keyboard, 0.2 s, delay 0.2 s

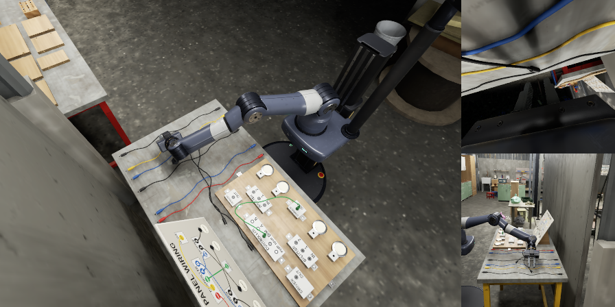R -296 963 647, -47 56 68, -82 0 -57, 26. Base. Camera 1008, 2 87 50, 100 -3 0

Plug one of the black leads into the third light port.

> d13 r20 s5 e2 z4
